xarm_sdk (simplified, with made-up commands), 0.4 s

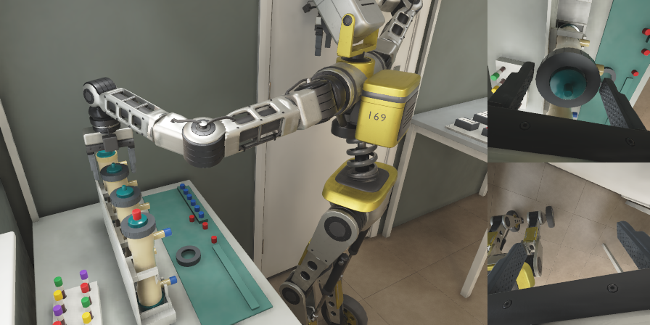R 275 -318 1226, 3 -7 -100, 13 -99 7, 110. L 447 528 1031, 0 0 -100, -51 -86 0, 80. Base. Camera -291 1003 1503, 50 -72 -48, -82 -58 1
right.set_servo_cartesian([275.2, -318.3, 1225.6, 175.9, -1.1, 7.5])
right.set_gripper_position(850)
left.set_servo_cartesian([447.0, 527.5, 1030.7, -179.9, 0.1, -30.7])
left.set_gripper_position(618)
base.move(0.0, 0.0, 0.0)

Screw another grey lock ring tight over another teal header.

right.set_servo_cartesian([275.2, -318.3, 1225.7, 175.9, -1.1, 7.5])
left.set_servo_cartesian([447.1, 527.4, 1030.6, -179.8, 0.0, -15.6])
left.set_gripper_position(425)
base.move(-0.1, 0.0, 0.0)
